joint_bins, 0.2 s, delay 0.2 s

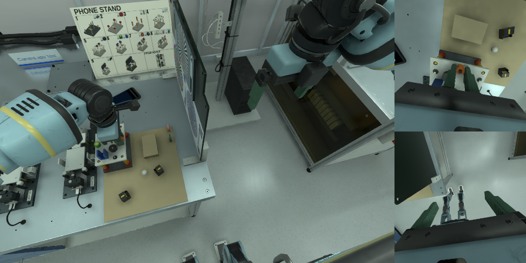R joints 108 39 -64 111 -75 115 -104, 393 -179 348, 0 0 -100, 0 -100 0, 110. L joints 103 36 -102 84 91 -78 -45, 534 222 103, 0 0 -100, -100 5 0, 19. Torso joints 492. Base. Camera 195 80 655, 46 -18 -87, -30 -95 4

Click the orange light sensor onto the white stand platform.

128 128 128 128 128 128 128 255 128 128 128 128 128 128 128 79 128 128 128 128
